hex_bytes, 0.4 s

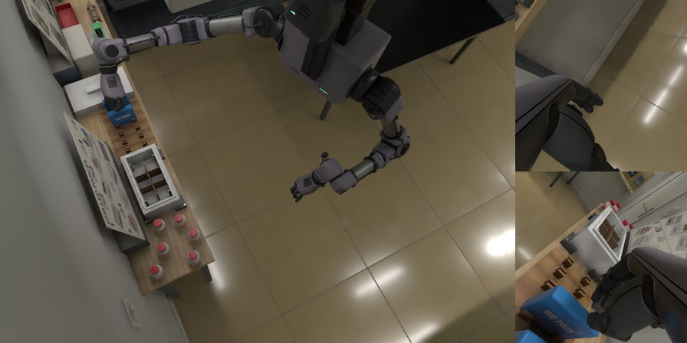R -459 1363 816, -24 95 -18, 46 -5 -89, 13, tips 15 33 124, 22 61 125, 5 61 125, -11 40 66, -27 38 59. L 320 1497 532, 33 94 1, 94 -33 10, 96, tips 15 12 123, 26 -105 124, 5 -106 125, -16 -106 122, -40 -102 103. Base. Camera 2369, 7 93 37, 100 -7 0

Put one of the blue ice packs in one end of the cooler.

84280B939800800800B567FF78D80080C873800800872800800800800800800800800800800800800800000800800800800800800800800800800800800800800800800800800
